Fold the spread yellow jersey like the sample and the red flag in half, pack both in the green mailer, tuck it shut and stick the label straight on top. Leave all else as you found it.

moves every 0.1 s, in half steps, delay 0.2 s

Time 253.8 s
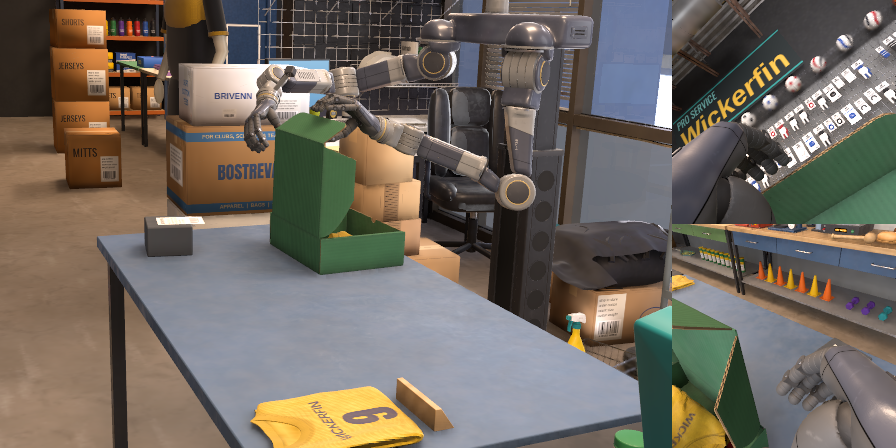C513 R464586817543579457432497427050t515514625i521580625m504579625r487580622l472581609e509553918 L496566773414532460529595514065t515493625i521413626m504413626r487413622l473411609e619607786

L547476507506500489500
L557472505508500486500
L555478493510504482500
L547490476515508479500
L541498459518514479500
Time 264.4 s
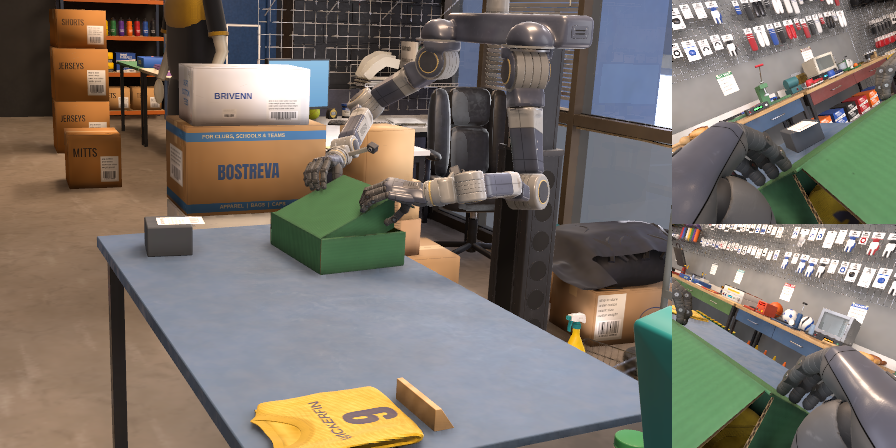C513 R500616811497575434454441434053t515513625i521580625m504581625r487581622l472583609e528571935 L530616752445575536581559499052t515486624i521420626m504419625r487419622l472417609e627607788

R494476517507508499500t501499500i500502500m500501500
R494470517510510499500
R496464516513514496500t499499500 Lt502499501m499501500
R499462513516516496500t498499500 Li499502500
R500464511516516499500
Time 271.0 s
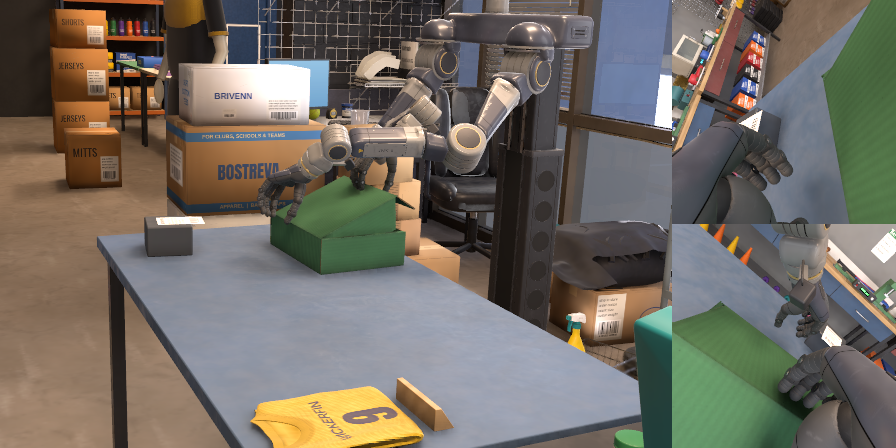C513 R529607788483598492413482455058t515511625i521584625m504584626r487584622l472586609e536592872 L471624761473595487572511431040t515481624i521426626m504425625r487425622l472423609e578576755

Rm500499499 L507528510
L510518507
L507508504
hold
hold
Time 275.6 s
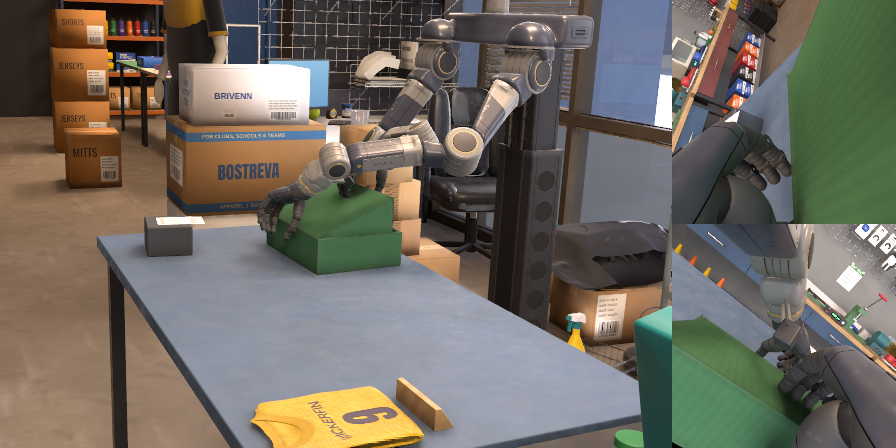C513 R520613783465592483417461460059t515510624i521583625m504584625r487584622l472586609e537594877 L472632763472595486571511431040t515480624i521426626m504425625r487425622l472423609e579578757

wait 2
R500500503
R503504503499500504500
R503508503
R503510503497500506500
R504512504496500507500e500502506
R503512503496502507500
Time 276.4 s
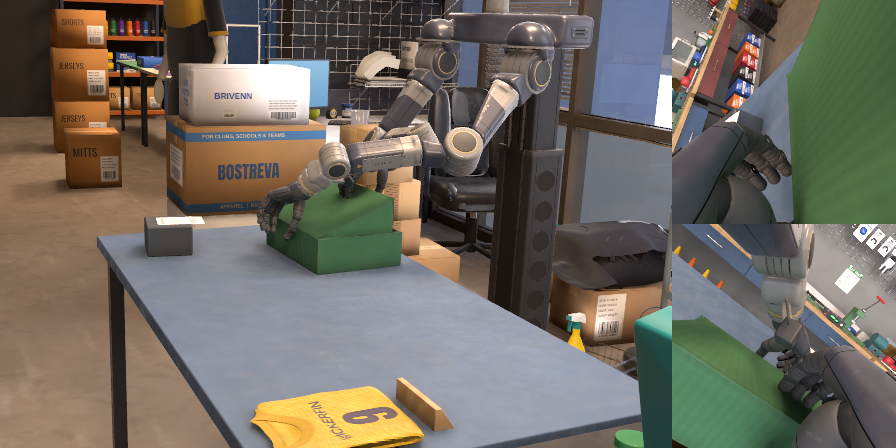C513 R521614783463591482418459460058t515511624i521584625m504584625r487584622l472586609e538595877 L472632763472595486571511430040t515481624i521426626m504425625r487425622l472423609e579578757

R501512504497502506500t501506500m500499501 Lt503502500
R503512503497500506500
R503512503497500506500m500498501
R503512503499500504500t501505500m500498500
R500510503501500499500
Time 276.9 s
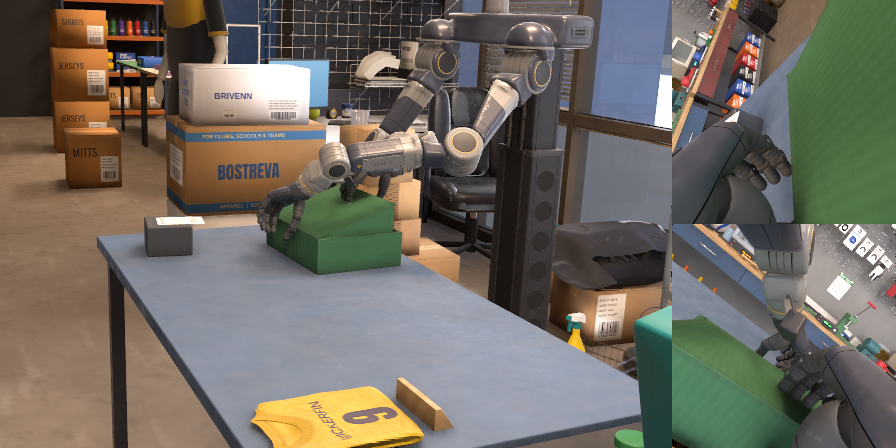C513 R521617784458588479420453461058t515511625i521584625m504584626r487584622l472586609e539596879 L472632763472595486571511431040t515481624i521426626m504425625r487425622l472423609e579578757

R500506503504500493500
R501502501507500484500i500498500m500497500
R501500501508500480500t500504500i500499500m500498500l500499500
R500500503511500477500t500506500i500497500r500495500l500495500
R500502503513500476500t500508500i500496500
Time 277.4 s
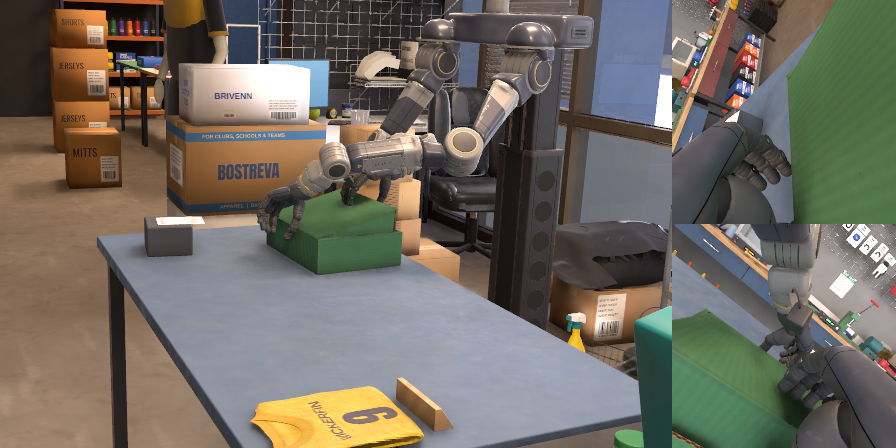C513 R522619784461590482419457460060t515510625i521584625m504585625r487584622l472586609e539596879 L472632763472595486571511430040t515481624i521426626m504425625r487425622l472423609e579578757

R501504501513500473500
R501506501513500473500t500507499l500499500
R501506501513500476500t500507499i500497500m500497500r500499500l500498500
R501506501510500479500t500508499i500496500m500496500r500499500 Lt502501500
R501508501508500480500t500506500r500498500l500498500
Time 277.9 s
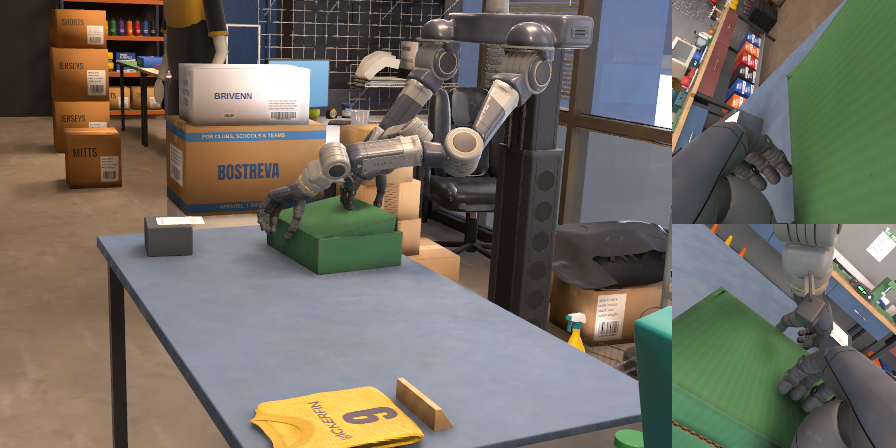C513 R523620785483598492412481457057t515512625i521582625m504585625r487579622l472581609e537594875 L472632763472595486571511431041t516481624i521426626m504425625r487425622l472423609e579578757

R501508501507500484500t500504500i500498500 Lt502500500
R501508501504500490500t500502500m500497500
R503508503504500493500t500501500
Rt500501500i500499500m500497500r500498500l500498500 Lt501500501
Rt500498500i500502500m500499500r500507500l500505501
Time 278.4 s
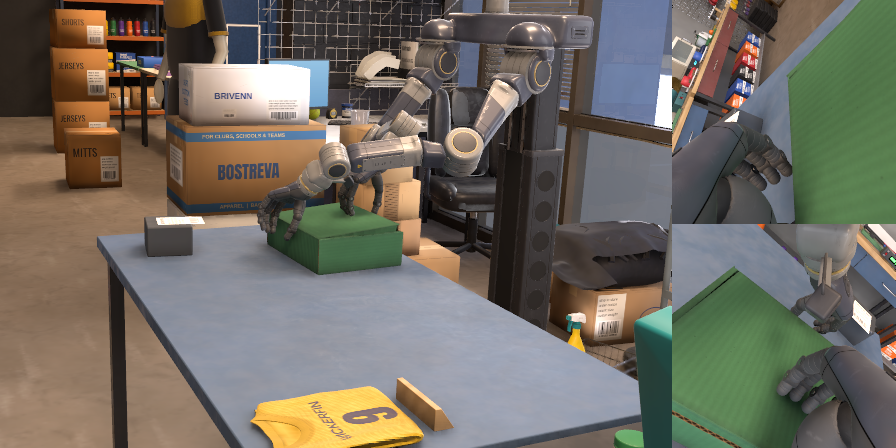C513 R523622785498600499410498456053t515514625i521580625m504583625r487577622l472579609e536592872 L472632763472595486571511431041t516482624i521426626m504425625r487425622l472423609e579578757

Rl500507500 Lt500499500
Rm500501500 Lt500499500
Rt500497500i500503500l501503500
R501504501i500503500 Lt500499500
R501506501e496496501
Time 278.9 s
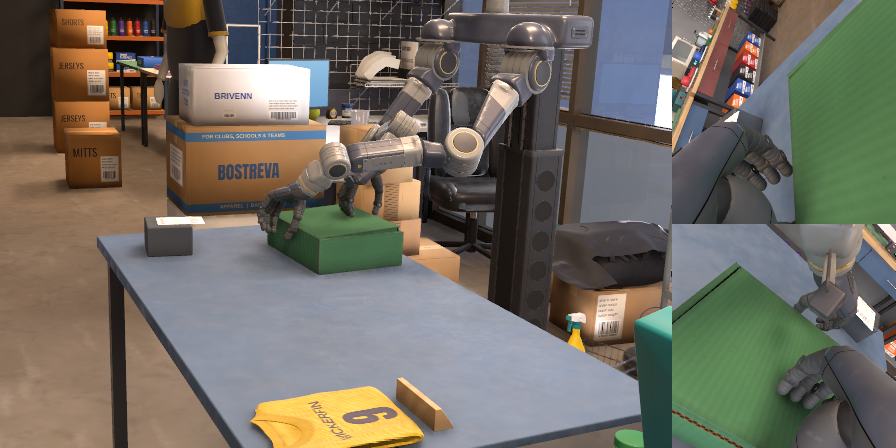C513 R523622785499600500410500456055t515512625i521581625m504583625r487583622l472585609e536592872 L472632763472595486571511431041t516481625i521426626m504425625r487425622l472423609e579578757

R501508501i500502500
R501506501
R503508503
R503508503
R501508501 Lt500500499
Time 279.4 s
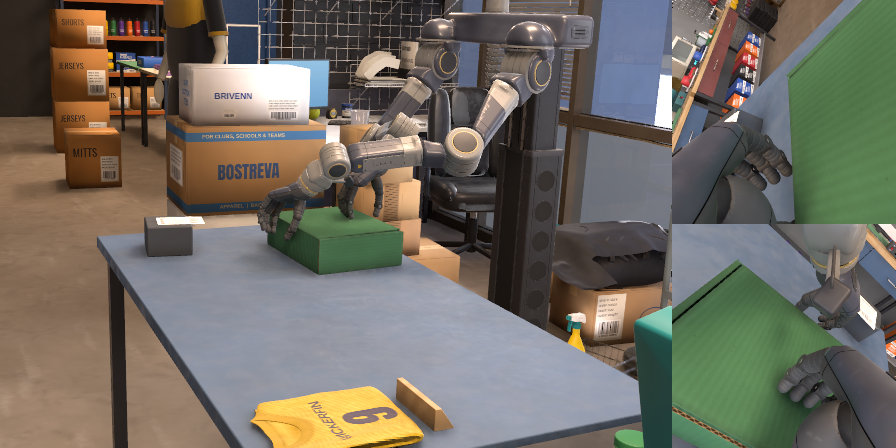C513 R523624785499600500410499456058t515510625i521584625m504583625r487584622l473586609e536592873 L472632763472595486571511431040t515481625i521426626m504425625r487425622l472423609e579578757

R501508501
R501508501
R503508503i499500500
R503510503i499500500
R503512503i500499500m501501501
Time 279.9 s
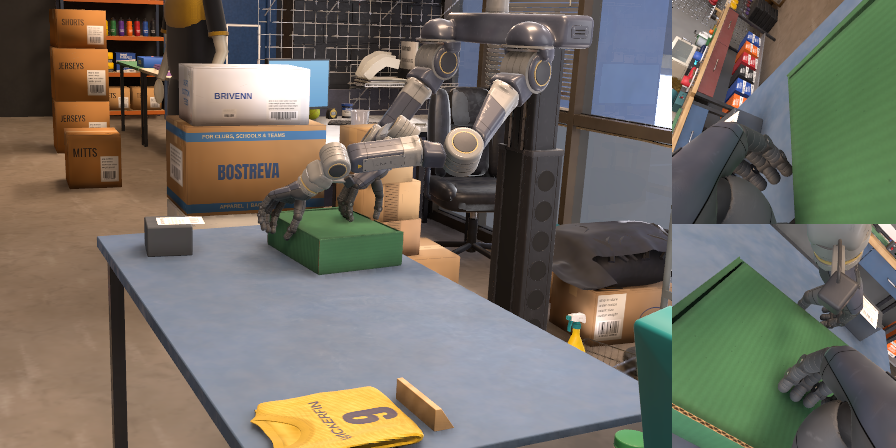C513 R523625785499600500410499456058t515510625i521584625m504583625r487584622l473586609e536592873 L472632763472595486571511431040t515480624i521426626m504425625r487425622l472423609e579578757

Lt500501501
R501500501501500499500
hold
hold
R501500501
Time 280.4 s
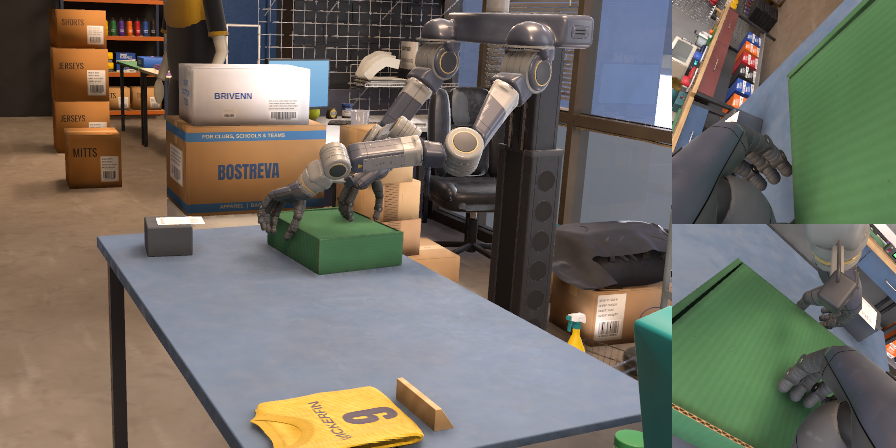C513 R523625785498600499410498456058t515510625i521584625m504583625r487584622l473586609e536592873 L472632764472595486571511431040t515481624i521426626m504425625r487425622l472423609e579578757

Rm500502501
hold
R501496501t500506500i500493500m500494500r500493500l500494500 L500494500
R501488501500500497500t500512500i500488500m500489500r500488500l500489500 L496484499
R501474501t500504500i500496500m500495500r500494500l500494500 L493470496
R501462501t501513498i500494499m500497499r500495500l500494500 L493456493
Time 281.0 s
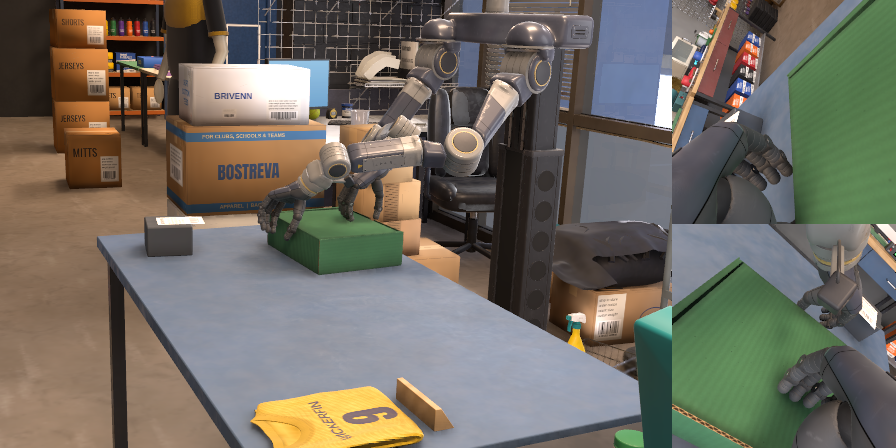C513 R523625785499600500410499456052t515513625i521580625m504581626r487580622l473583610e536592873 L472632763472595486571511431041t515481625i521426626m504425625r487425622l472423609e579578756

R500454503500500503500t500503500i500497500m500496500r500497500 L499448490
R499454507497502509500t500503500 L511444486501496499500
R494460514494502514500t500508499i500495500m500496500 L527444484503492497500
R486464526494502517500t500500501i500499500m500499500 L541446481504492499500
R482466533493502518500t500499500 L552450479504494499500
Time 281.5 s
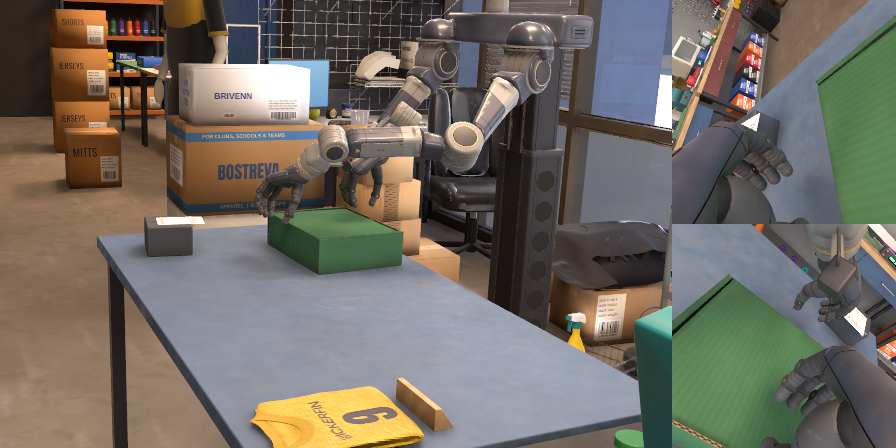C513 R523615785497600499410497457035t515522624i521572625m504572626r487572622l473575610e534590871 L471620760473595486572511432041t515481625i521426626m504425625r487425622l472423609e579575753

R475470537493504518500e493506535 L559456477504494496500e545502469
R471474538492504517500i500501500e493506538 L561462478504494496500e545502471
R471480538493502516500 L559466480503492497500
R472484537494502517500 L559474483503492497500
R470484536494504517500 L559478486506492497500
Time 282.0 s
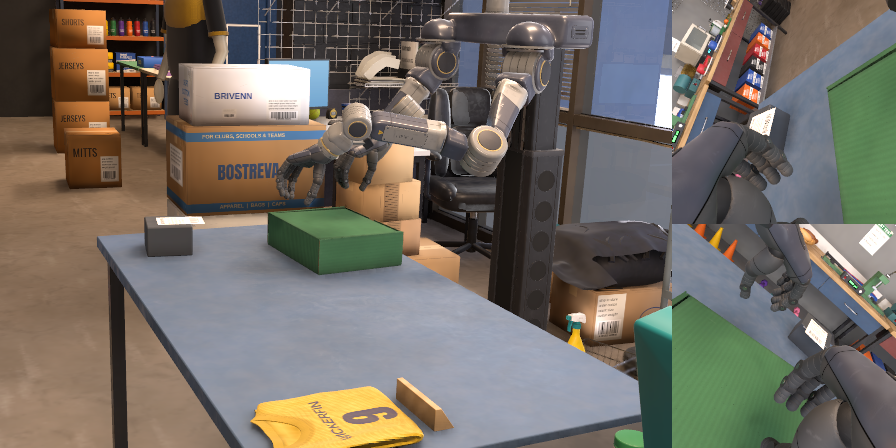C513 R516606793480598492411479460033t515523624i521571625m504571625r487572622l473574610e533592879 L485607754476596488577512437041t515481625i521426626m504425625r487425622l472423609e591576745

R466486534493504516500 L562480488506492497500
R463488534493502516500 L564482490504492496500
R462490536494502517500e509506545 L564484493504492496500
R458492537494504517500e507504547 L566486495504490496500
R456494536493502516500 L568488497504490496500
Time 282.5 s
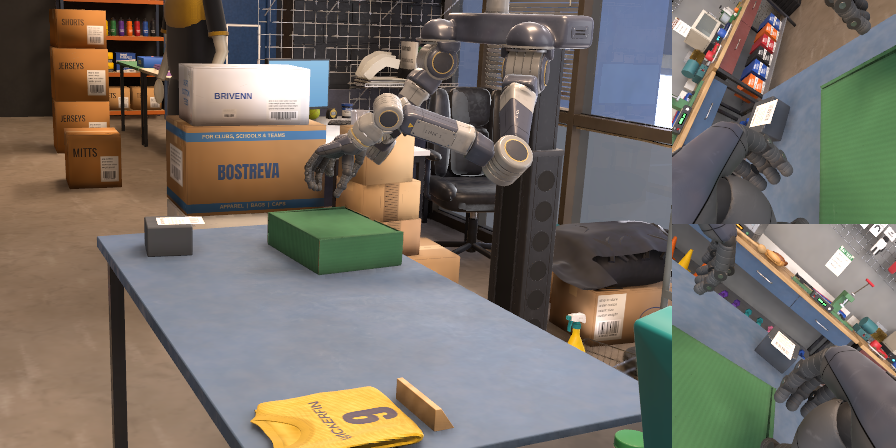C513 R506602803465593487414463464034t515522624i521571625m504571625r487572622l473574610e536595891 L502601749479597490582512444041t515481625i521426626m504425625r487425622l472423609e605581743

R458496534494502514500 L566492498506492497500
R463496528496502513500 L558494498503494497500e542512508
R473498521496502510500 L544498498503496497500
R482500516 L528500500503498497500
L513498501
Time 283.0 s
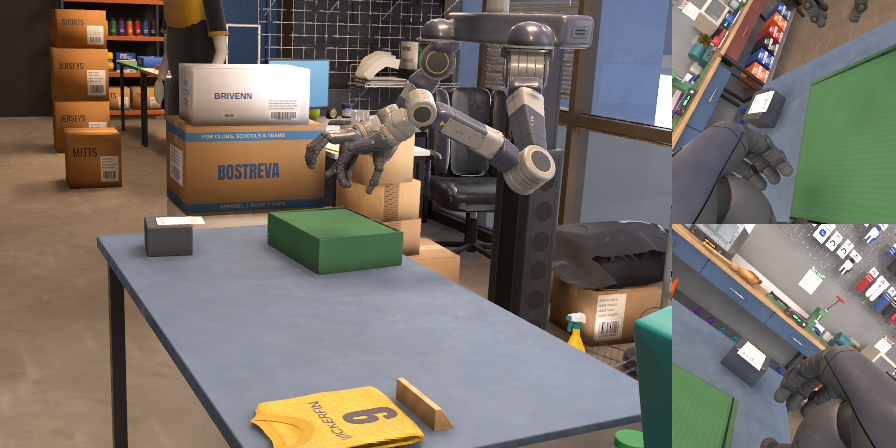C513 R493600812451585483420448469034t515522624i521571625m504571625r487572622l473574610e541597904 L521599748482598492587512452041t515481625i521426626m504425625r487425622l472423609e620586746

L503498503
hold
hold
hold
hold
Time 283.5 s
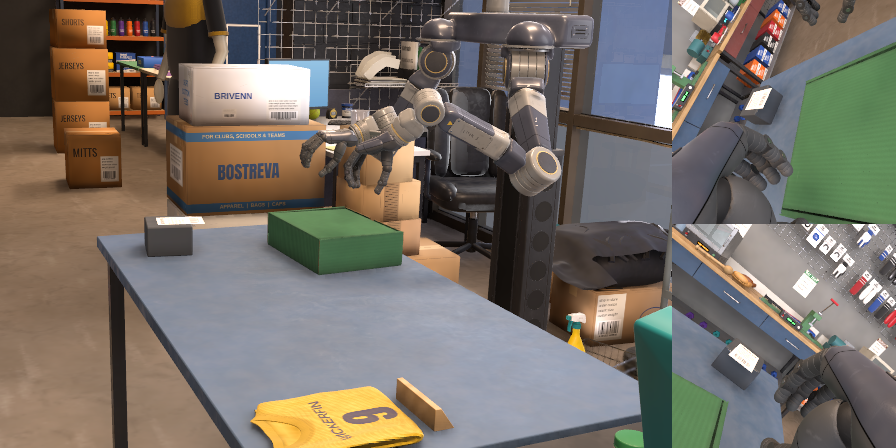C513 R492600813450585483421447469034t515522624i521571625m504571625r487572622l473574610e541597905 L524599748483598494587512453041t515481625i521426626m504425625r487425622l472423609e621587746

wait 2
B502501500
B511504500
B524509500
B536513500
L493506493 B542515500
B541515501
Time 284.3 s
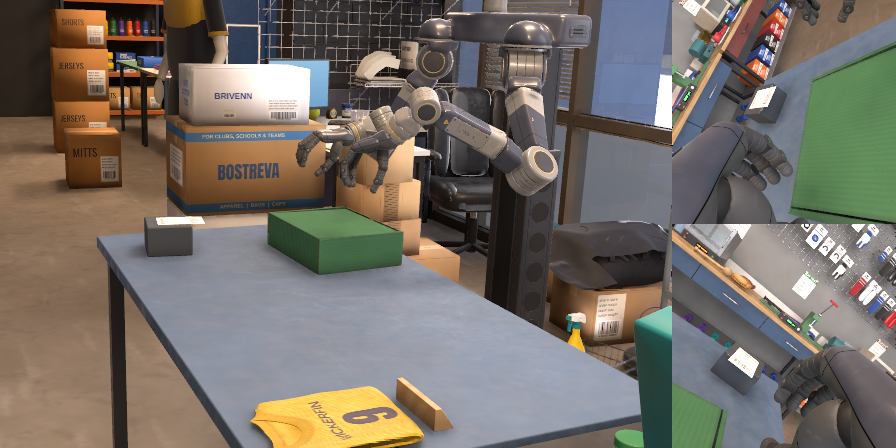C513 R488600809450585482421447469034t515522624i521571625m504571625r487572622l473574610e537597901 L519598744483598493587512453041t515481625i521426626m504425625r487425622l472423609e617587742

B534513501
B522508500
R511492511
hold
R506496508499500501500
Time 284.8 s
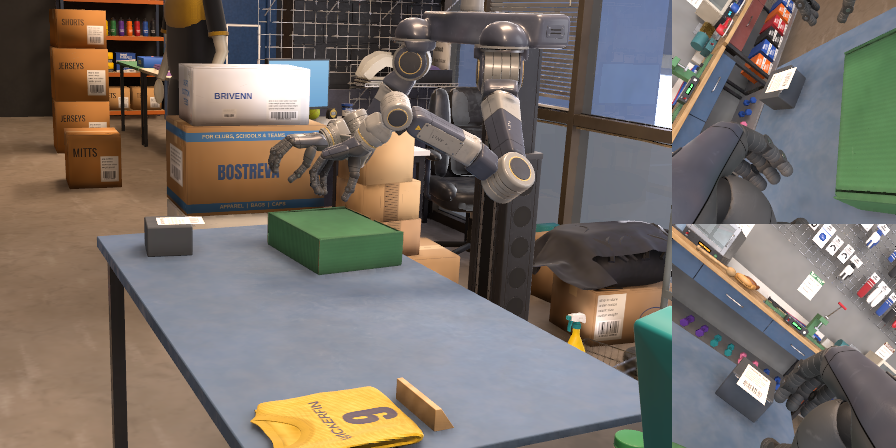C513 R472601793450585483421448469034t515522624i521571625m504571625r487572622l473574610e523597886 L504599728483598494587512453041t515481625i521426626m504425625r487425622l472423609e603587728

hold
hold
hold
hold
hold
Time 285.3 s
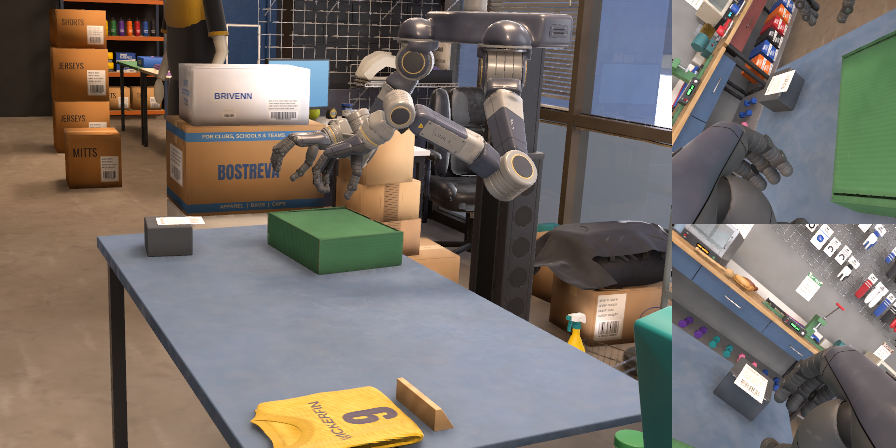C513 R473601794450585483421447469034t515522624i521571625m504571625r487572622l473574610e523597887 L505599730483598494587512453041t515481625i521426626m504425625r487425622l472423609e603587728

hold
hold
R490502499499500501500
R475504494499502504500
R460508492499502507500
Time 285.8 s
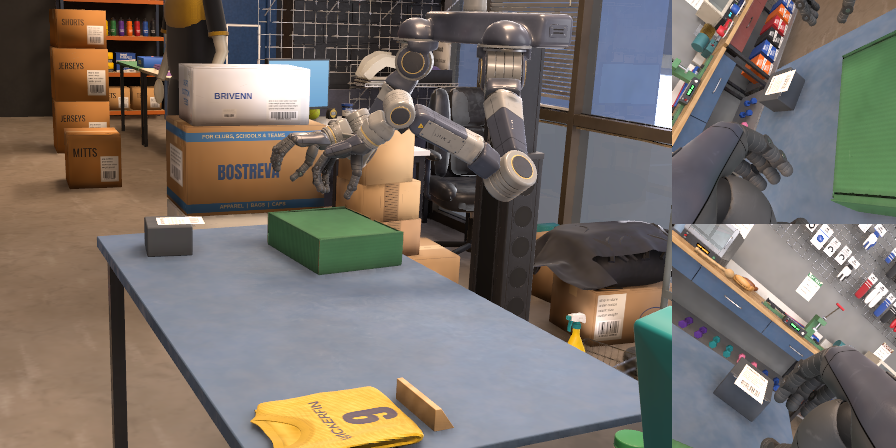C513 R473600794450585482421447469034t515522624i521571625m504571625r487572622l473574610e523597887 L506599730483598493587512453041t515481625i521426626m504425625r487425622l472423609e603587728

R452512489497502509500
R448516488497502509500
R448518488497504509500e477488492
R448518488496504510500e477486489
R448520488496502510500e482490487
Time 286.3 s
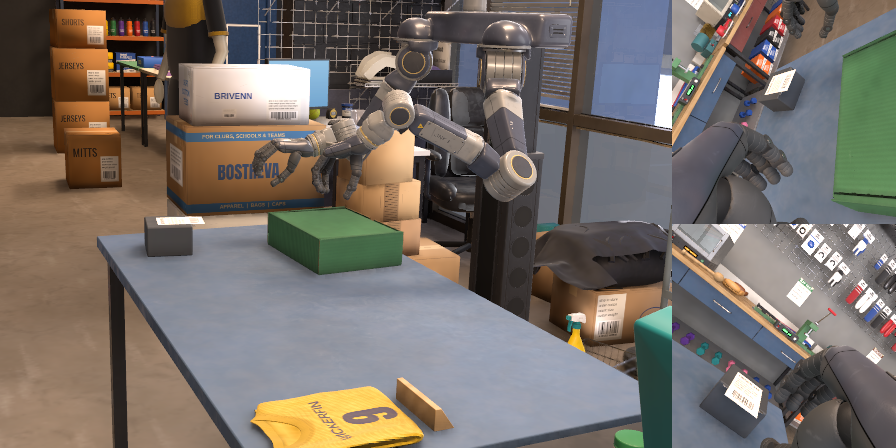C513 R459605791443580483424441472034t515522624i521571625m504571625r487572622l473574610e518595884 L505599730483598493587512453041t515481625i521426626m504425625r487425622l472423609e602587728

R450522488497502509500e484490485
R450522488497502509500e483490480
R452524486497502509500e482488479
R455528486497502506500e481488476
R456530488497502506500e481486473
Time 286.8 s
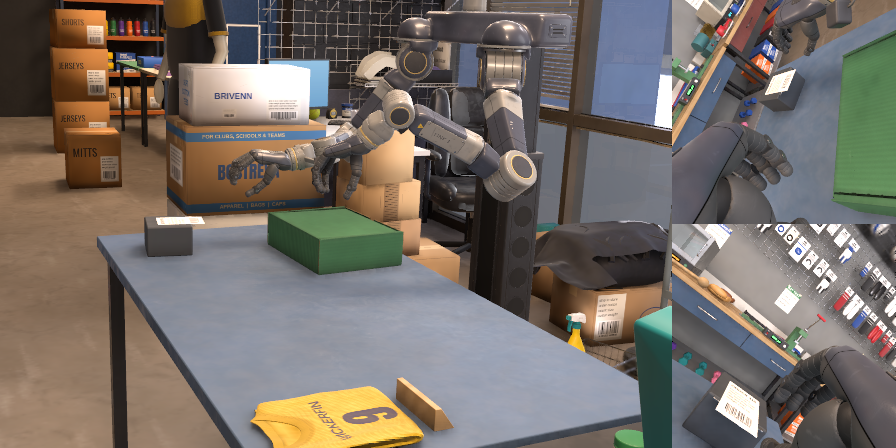C513 R445610787437575482429434475034t515522624i521571625m504571625r487572622l473574610e514593881 L505599730483598493587512453041t515481625i521426626m504425625r487425622l472423609e603587728

R456530488497502506500
R456534488499502504500
R459534487499502504500
R469526492
R480518494499500501500
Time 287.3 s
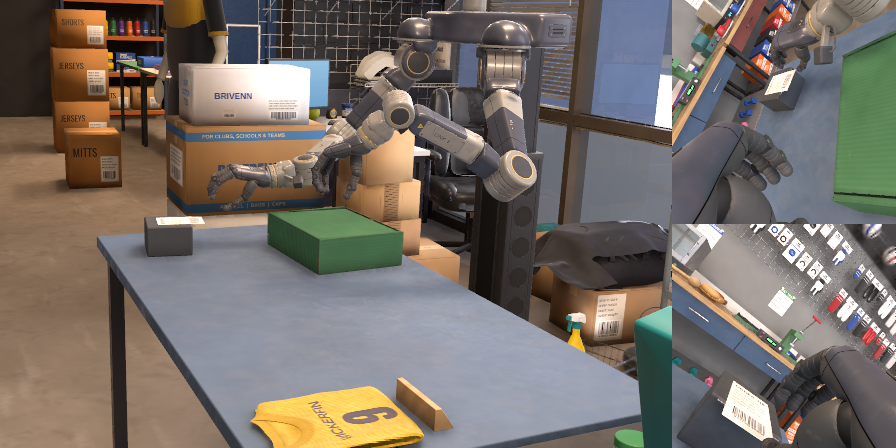C513 R432619783433572482431431478034t515522624i521571625m504571625r487572622l473574610e510589873 L505599730483598493587512453041t515481625i521426626m504425625r487425622l472423609e603587728

R493508499
R500500503
hold
hold
hold
R499502501
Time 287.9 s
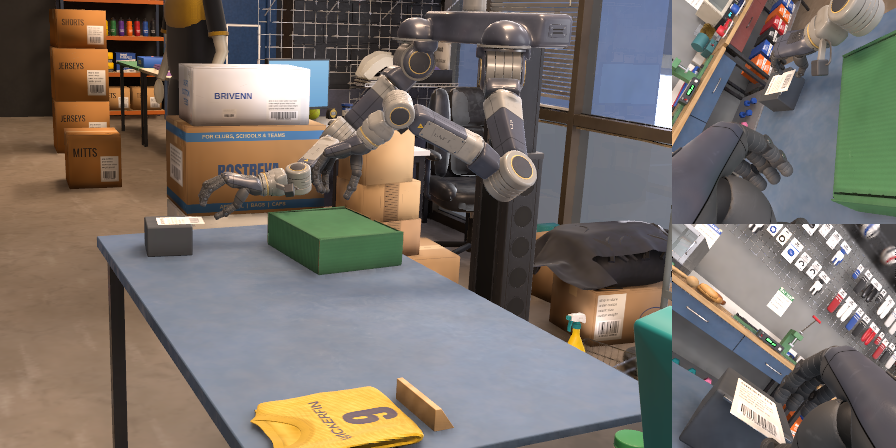C513 R428623781432571482432430479034t515522624i521571625m504571625r487572622l473574610e508587869 L505599730483598493587512453041t515481625i521426626m504425625r487425622l472423609e603587728

R496506501
R494508500
R494508500
R494506500
R494506500
R494506500
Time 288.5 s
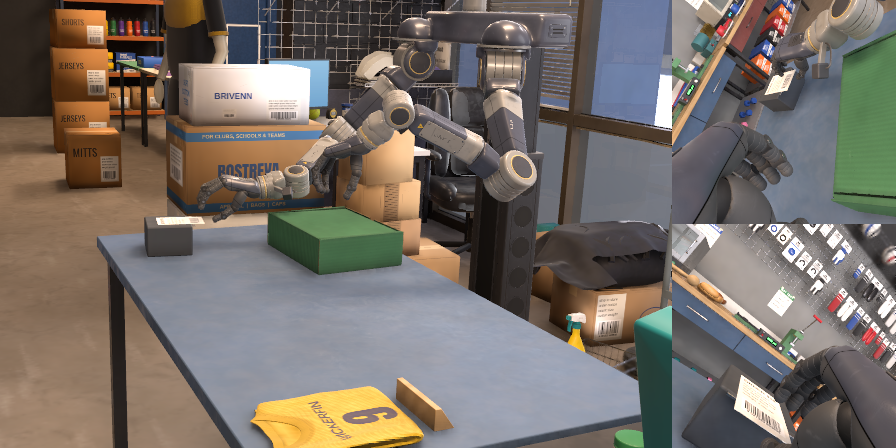C513 R427625781432571482432430479034t515522624i521571625m504571625r487572622l473574610e508587867 L505599729483598494587512453041t515481625i521426626m504425625r487425622l472423609e603587728

R494506500
R494506500
R494506500
R494504500
R492504500
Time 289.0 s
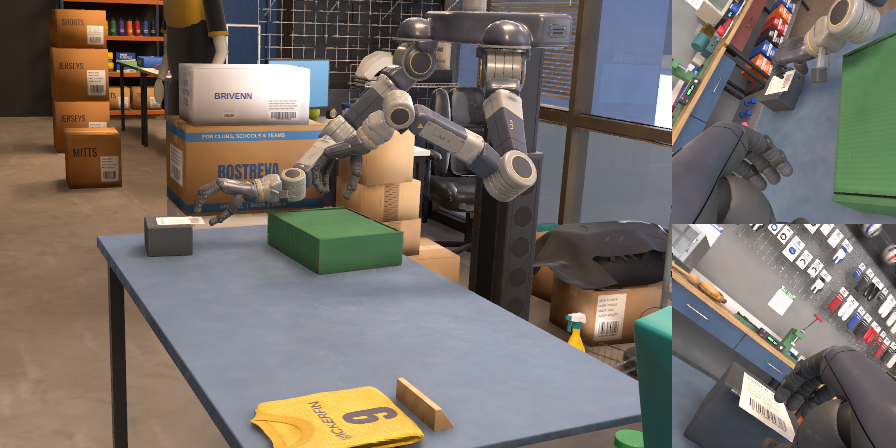C513 R425627780432571482432430479034t515522624i521571625m504571625r487572622l473574610e507586865 L505599729483598493587512453041t515481625i521426626m504425625r487425622l472423609e603587728

R492504500
R492502500
R493502499
R492502500
R492502500
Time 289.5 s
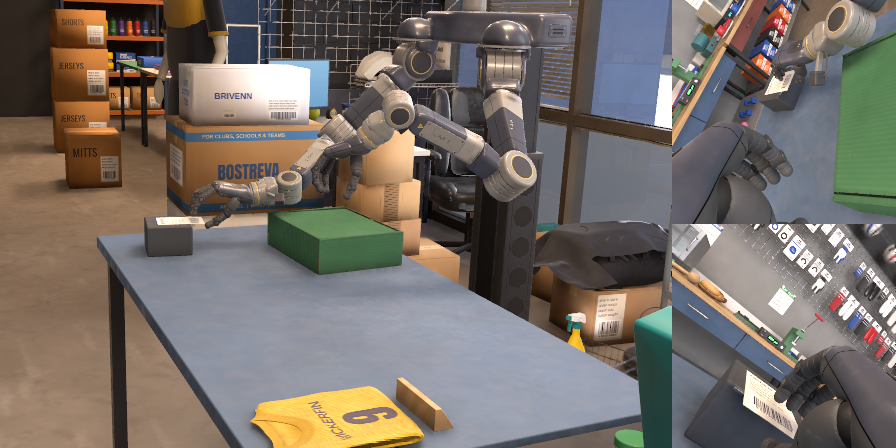C513 R422629780432571482432430479034t515522624i521571625m504571625r487572622l473574610e506584862 L505599729483598493587512453041t515481625i521426626m504425625r487425622l472423609e603587728

R492502500
R494500500
hold
hold
Rt500502500i500498500m500497500r500496500l500499500
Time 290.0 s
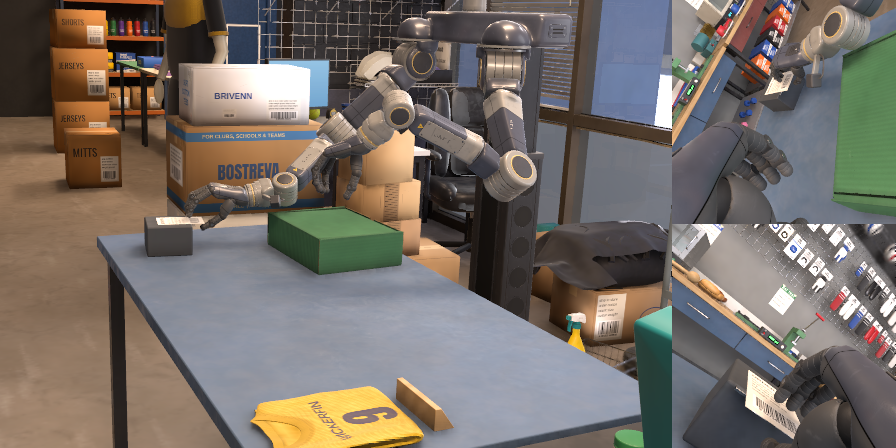C513 R419629779432571482432430479034t515522624i521571625m504571625r487572622l473574610e506583860 L505599729483598494587512453041t515481625i521426626m504425625r487425622l472423609e603587728

Rt500505500i500496500m500495500r500494500l500497500
Ri500496500m500495500r500494500
Rt500504500i500496500m500495500r500494500l500496500
Rt500504500i500496500m500495500r500494500l500495500
Ri500496500m500495500r500494500
Rt500504500i500496500m500494500r500494500l500495500
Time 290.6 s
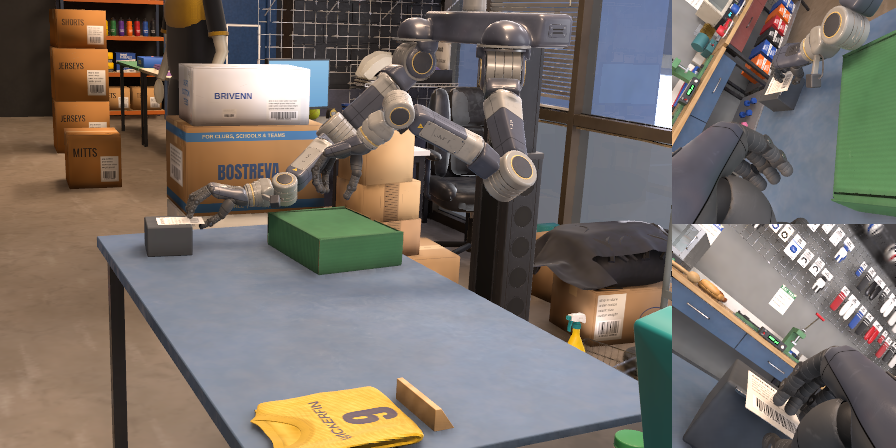C513 R419629779432571482432430479024t515527624i521567625m504566626r487565622l473571610e506583860 L505599729483598494587512453041t515481625i521426626m504425625r487425622l472423609e603587728

Rt500504500i500496500m500494500r500494499l500494500
Ri500496500m500494500r500494499l500494499
Rt500504500i500495500m500500499r500494500l500494499
Rt500505500i500495500l500494500
Ri500495500
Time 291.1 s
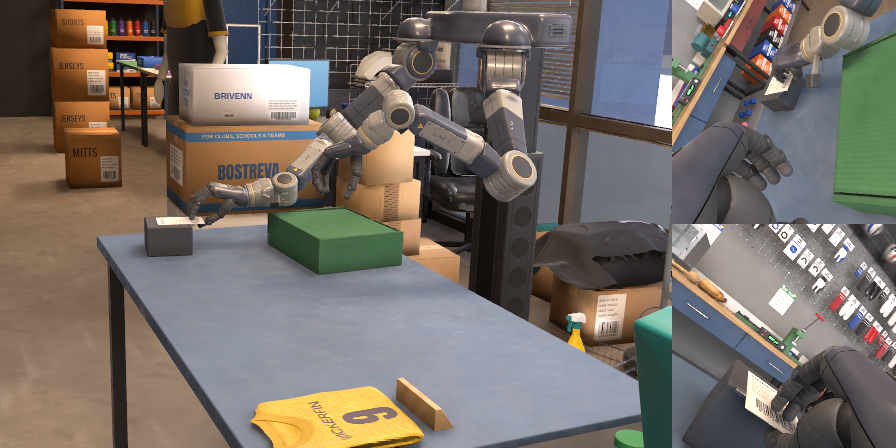C513 R419629779432571482432430479013t515532624i521561625m504559626r487555621l473563610e506583860 L505599730483598493587512453041t515481625i521426626m504425625r487425622l472423609e603587728

Rt500500499r500499499l500495500
Rt501506498i500498499m500499500r501500499l500497500
Rt501509497i500497498m500498499
Rr500499500
Rt500507499
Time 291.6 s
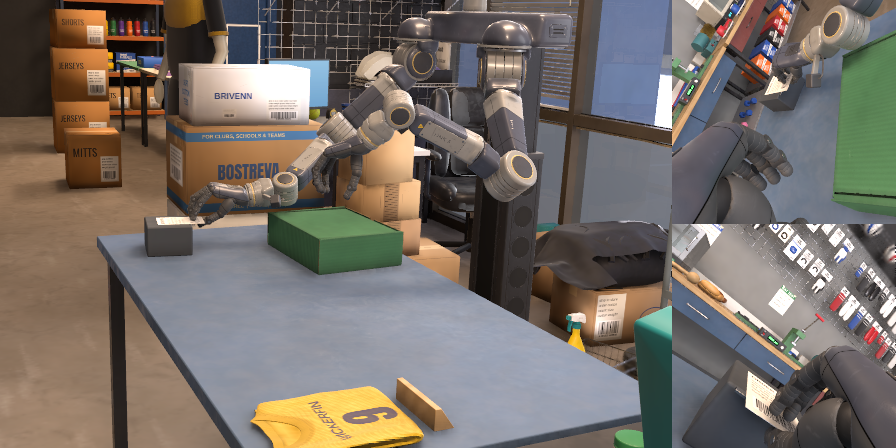C513 R420629779432571482432429479010t515533624i521557626m504559625r487553622l472555609e506583860 L505599729483598494587512453041t515481625i521426626m504425625r487425622l472423609e603587728

R500502503500500500500t500504499i499496499m500499500r500498499
Rr501497499
Rt501505498i500495498m500499500r501496498
Rt501506498i500494498m500498500
R500502503
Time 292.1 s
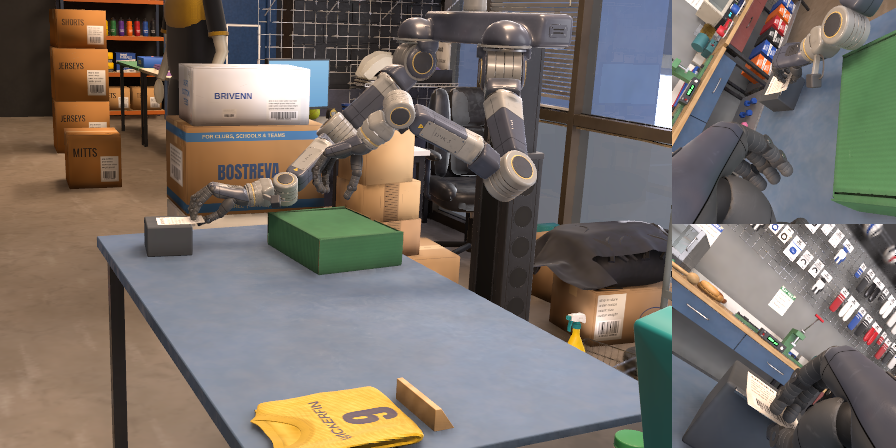C513 R420629779432571482433429478006t515536624i521557625m504558624r487554622l472555609e506583860 L505599729483598494587512453041t515481625i521426626m504425625r487425622l472423609e603587728

hold
Rt501507498m500498499
hold
hold
Rt501506499i500494498
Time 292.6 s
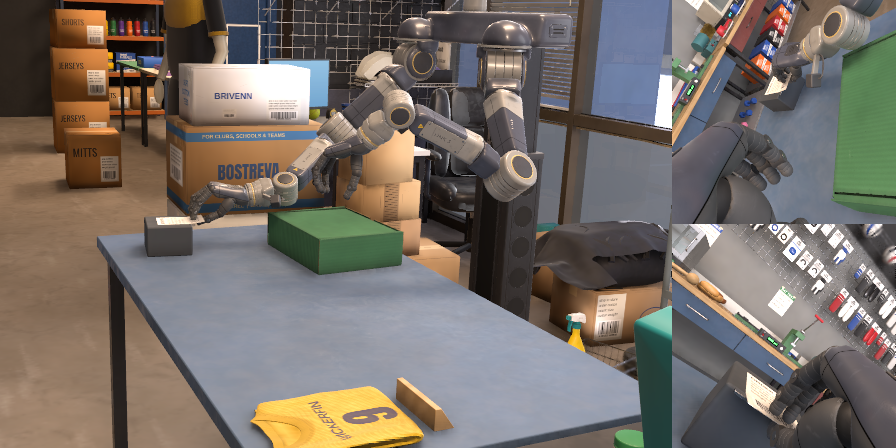C513 R420629779431570482433429479004t515538623i521556625m504557624r488553621l472555609e506583860 L505599730483598494587512453041t515481625i521426626m504425625r487425622l472423609e603587728

Rm500498499
hold
Rm500497499
hold
Rr500498499
hold
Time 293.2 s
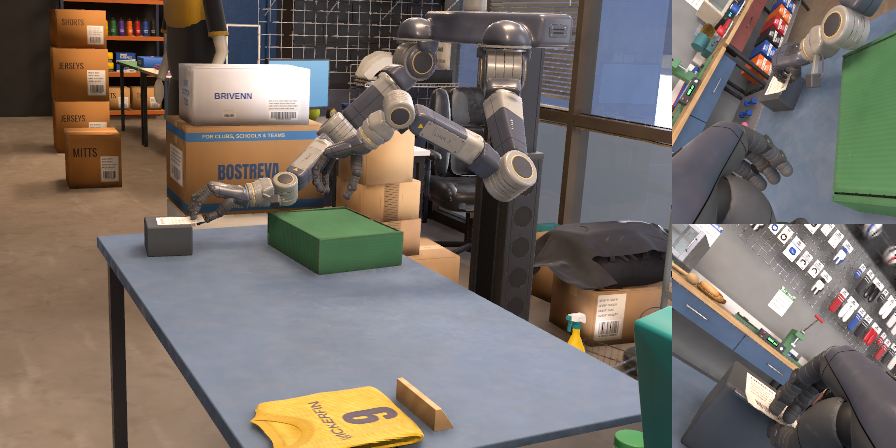C513 R420629779431570482433429479003t515538623i522556625m504557624r488553621l472555609e506583860 L505599730483598494587512453041t515481625i521426626m504425625r487425622l472423609e603587728

hold
R500502503t501507497i499492497m500496498
R499500501t501510497i499491497m500495498r501497499
R497496503t501510497
R497494503i499491496
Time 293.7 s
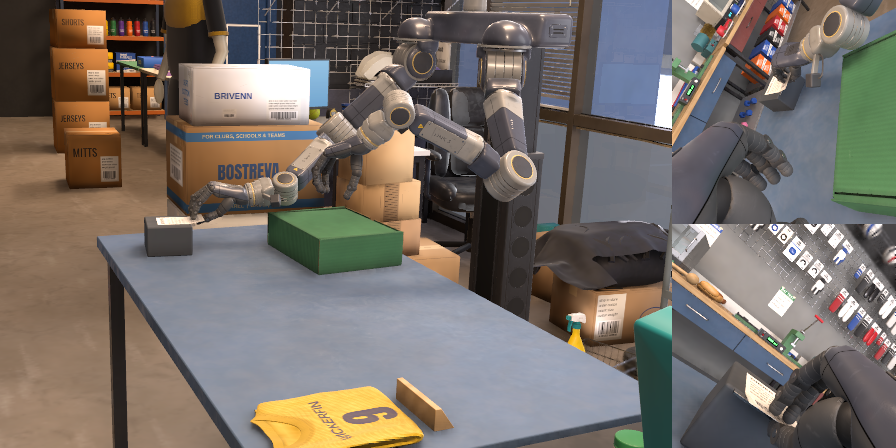C513 R419628779431570482433429479001t515540623i521556625m504556624r487553621l472555609e506583860 L505599730483598494587512453041t515481625i521426626m504425625r487425622l472423609e603587728

R496492501i499490496m500496498r500497499l500499500
R496490501
R496488501i499492497
R496488501t501509497l500499500
R496486501
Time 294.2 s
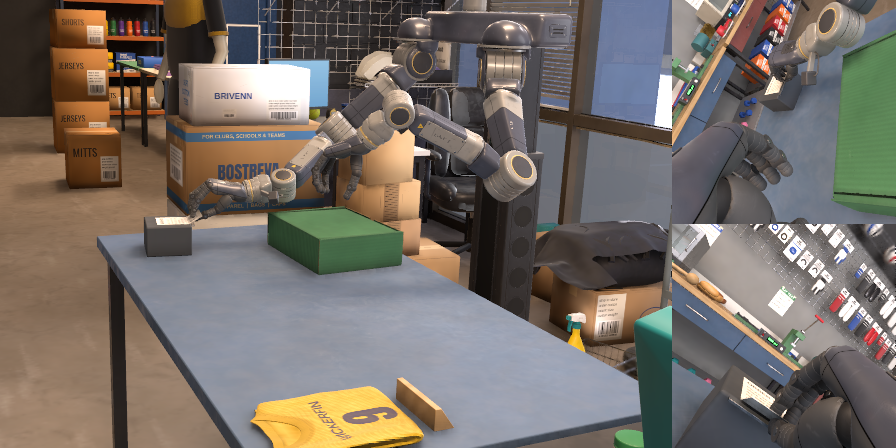C513 R418626778432571482432430478000t515541623i521553624m504553623r488551621l472554609e505583860 L505599729483598494587512453041t515481625i521426626m504425625r487425622l472423609e603587728

R497486503
R497488503
R496488501t500508497m500497499
R496488501i500492497r500501500
R499488501
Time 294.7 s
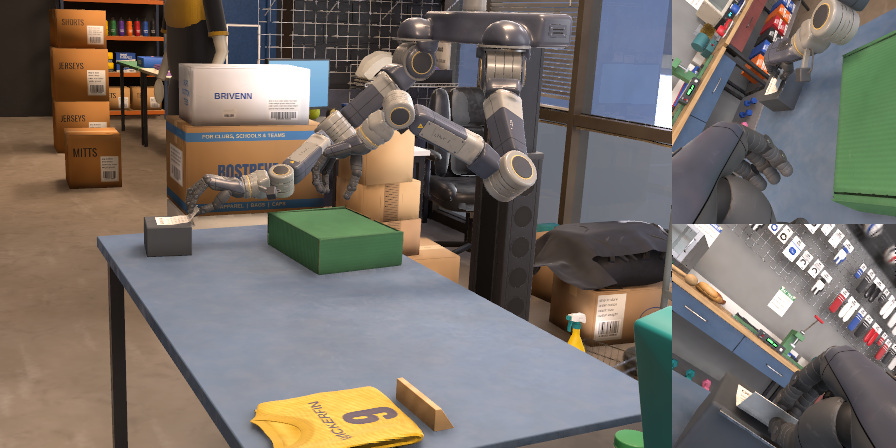C513 R417624778432571482432430478000t515542623i520553624m504553623r488550620l472553609e505582861 L505599729483598494587512453041t515481625i521426626m504425625r487425622l472423609e603587728

R499490501
R497492503
hold
hold
hold
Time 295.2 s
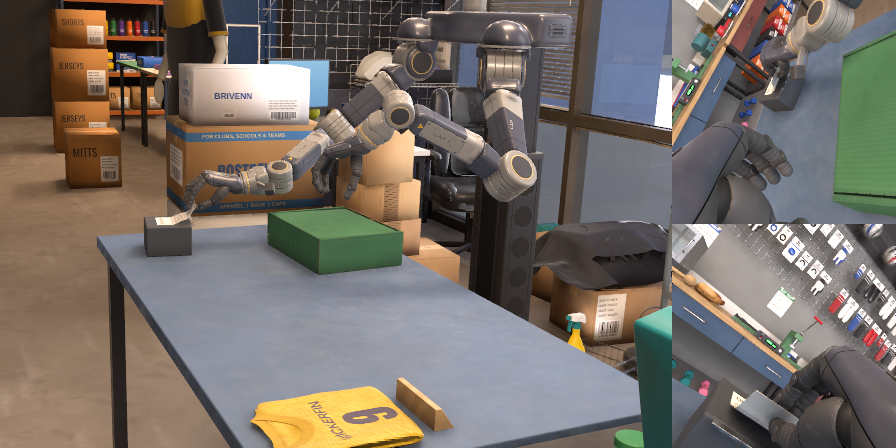C513 R416621778432571482432430478000t515541623i521552624m504553623r488551620l472553609e504581861 L505599729483598494587512453041t515481625i521426626m504425625r487425622l472423609e603587728

hold
hold
hold
R504498501
hold
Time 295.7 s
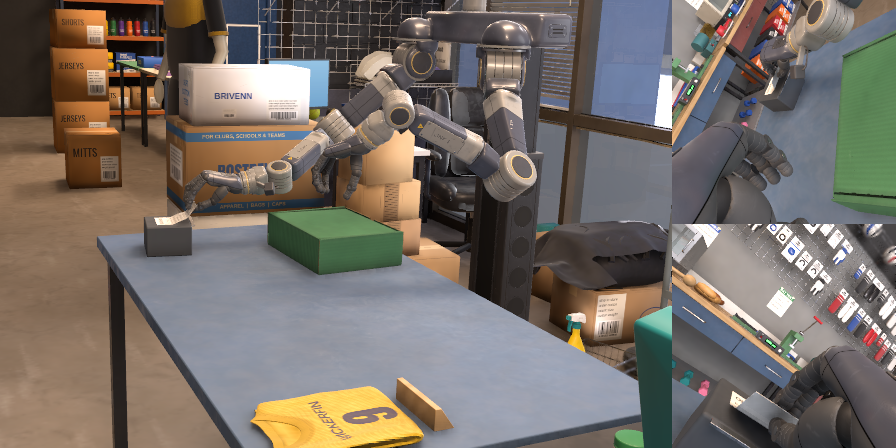C513 R416621778432571482432429479000t515541623i521552624m504553623r488551620l472553609e504581861 L505599730483598494587512453041t515481625i521426626m504425625r487425622l472423609e603587728

hold
Rt499508497m501496498
R501498501
hold
R500496503
